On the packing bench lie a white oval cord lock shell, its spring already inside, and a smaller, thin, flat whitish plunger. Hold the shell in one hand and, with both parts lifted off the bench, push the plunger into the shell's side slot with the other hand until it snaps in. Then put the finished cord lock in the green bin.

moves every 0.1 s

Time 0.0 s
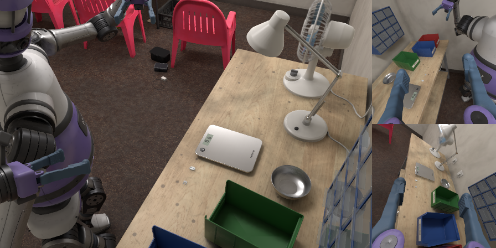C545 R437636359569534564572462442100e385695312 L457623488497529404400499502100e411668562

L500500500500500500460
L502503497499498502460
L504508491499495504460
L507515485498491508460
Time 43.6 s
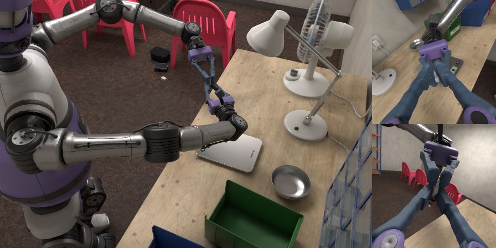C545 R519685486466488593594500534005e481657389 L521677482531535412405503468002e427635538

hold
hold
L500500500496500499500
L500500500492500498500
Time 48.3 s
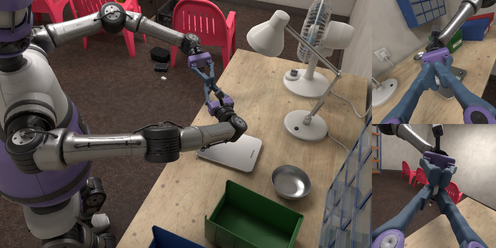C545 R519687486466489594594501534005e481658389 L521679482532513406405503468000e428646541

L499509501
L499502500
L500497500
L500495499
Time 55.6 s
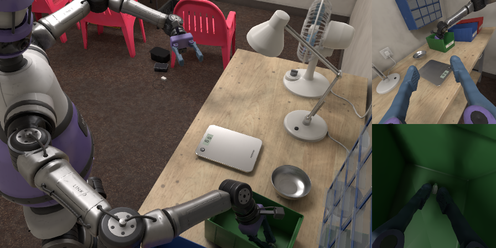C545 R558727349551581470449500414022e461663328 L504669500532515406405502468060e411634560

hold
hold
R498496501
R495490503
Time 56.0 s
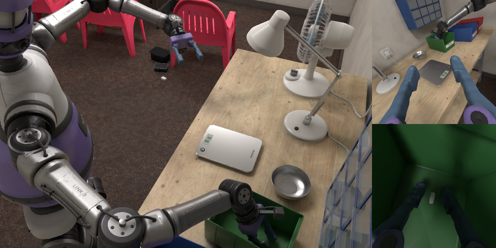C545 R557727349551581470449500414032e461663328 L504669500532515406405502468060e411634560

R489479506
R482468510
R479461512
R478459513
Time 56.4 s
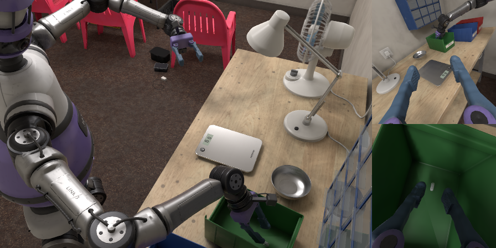C545 R550714353551581470450500414032e457659324 L504669500532515406405502468060e411634560

R478460513
R478460513
R479462512
R481465511e497490497
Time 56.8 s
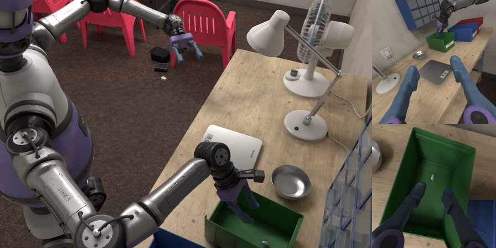C545 R540696359551581470450500414032e454655320 L504669500532515406405502468060e411634560

R484470509e498490499
R487476507
R492485505
hold
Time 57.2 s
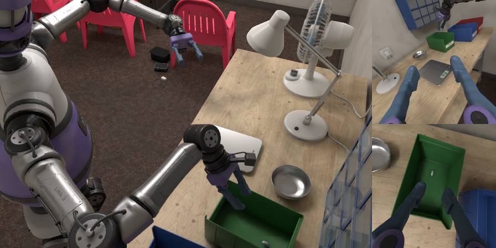C545 R535686362551581470449500414032e453652320 L504669500532515406405502468060e411633560

hold
hold
R500500500
hold
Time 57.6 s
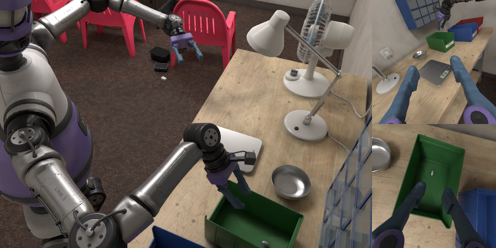C545 R535685362551581470449500414032e453652320 L504669500532515406405502468060e411633560

hold
hold
hold
hold
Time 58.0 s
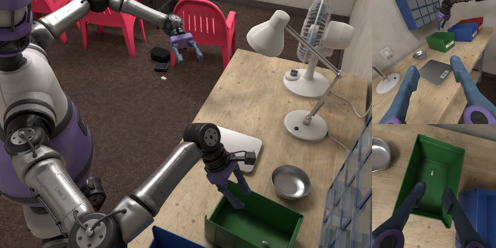C545 R535685362551581470449500414032e453652320 L504669500532515406405502468060e411633560

hold
hold
hold
hold
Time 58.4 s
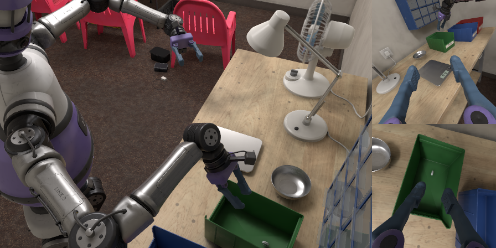C545 R535685362551581470449500414032e453652320 L504669500532515406405502468060e411633560

done
